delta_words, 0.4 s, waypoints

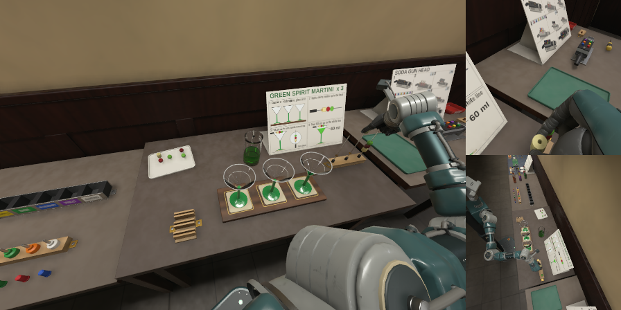R 532 397 522, -16 90 40, 93 0 38, 6, tips 16 31 124, 15 60 126, 6 45 62, -10 43 56, -22 42 51. Base. Head -38 46. Camera 1419, 0 72 70, 100 0 0

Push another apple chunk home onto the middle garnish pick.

R right 3 down 7 away 1 close 6t500513496i502486495m500500500r500499501l500500500 B500500500 E501500
